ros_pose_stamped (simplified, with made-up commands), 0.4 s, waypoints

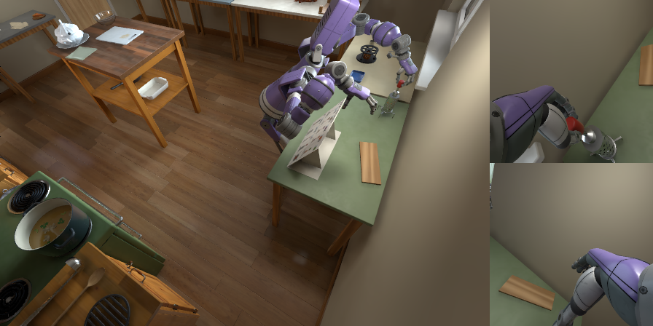R 358 -307 383, 17 0 -98, 98 0 17, 96, tips 15 -12 123, 21 106 124, 4 106 125, -13 107 122. L 583 197 219, 2 3 -100, -87 50 0, 21, tips 17 -27 124, 25 -63 125, 7 -64 125, -10 -43 56. Base. Camera 264 -1229 1119, -30 51 -81, 91 40 -8
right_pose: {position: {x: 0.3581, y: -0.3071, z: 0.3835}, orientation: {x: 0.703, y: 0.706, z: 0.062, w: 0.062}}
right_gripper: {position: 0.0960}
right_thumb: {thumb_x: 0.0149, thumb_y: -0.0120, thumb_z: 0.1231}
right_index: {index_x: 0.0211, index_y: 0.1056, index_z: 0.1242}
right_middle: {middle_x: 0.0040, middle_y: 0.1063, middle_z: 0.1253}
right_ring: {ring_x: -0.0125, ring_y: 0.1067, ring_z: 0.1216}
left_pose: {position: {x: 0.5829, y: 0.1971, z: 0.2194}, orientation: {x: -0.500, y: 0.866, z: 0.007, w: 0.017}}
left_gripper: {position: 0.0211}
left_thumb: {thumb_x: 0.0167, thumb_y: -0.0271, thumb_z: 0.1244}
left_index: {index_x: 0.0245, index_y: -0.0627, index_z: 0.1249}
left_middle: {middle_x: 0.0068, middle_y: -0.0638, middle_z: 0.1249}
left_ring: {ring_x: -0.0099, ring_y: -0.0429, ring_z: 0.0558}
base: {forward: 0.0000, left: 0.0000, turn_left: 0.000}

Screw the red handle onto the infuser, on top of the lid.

right_pose: {position: {x: 0.3585, y: -0.3067, z: 0.3834}, orientation: {x: 0.703, y: 0.706, z: 0.062, w: 0.062}}
left_pose: {position: {x: 0.5830, y: 0.1993, z: 0.2160}, orientation: {x: -0.138, y: 0.990, z: -0.001, w: 0.015}}
left_gripper: {position: 0.0062}
left_thumb: {thumb_x: 0.0176, thumb_y: -0.0549, thumb_z: 0.1144}
left_index: {index_x: 0.0222, index_y: -0.0505, index_z: 0.1208}
left_middle: {middle_x: 0.0059, middle_y: -0.0492, middle_z: 0.1184}
left_ring: {ring_x: -0.0099, ring_y: -0.0430, ring_z: 0.0559}
